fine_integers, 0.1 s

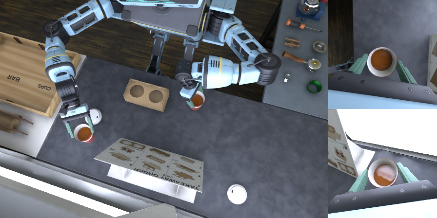R 724 -201 143, 65 41 -63, 53 -85 -1, 79. L 416 242 135, 6 34 -94, 98 -21 -1, 79. Base. Camera 877 267 1198, -32 -14 -94, -30 95 -4
72386,-20130,14255,-25411,-7203,-11987,7915,41564,24175,13462,-22490,-18173,-3893,7914,0,0,0

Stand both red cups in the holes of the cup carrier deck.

67505,-17785,15761,-24458,-8854,-11569,7680,41830,20963,15265,-23303,-17282,-4048,7678,-10,3,1
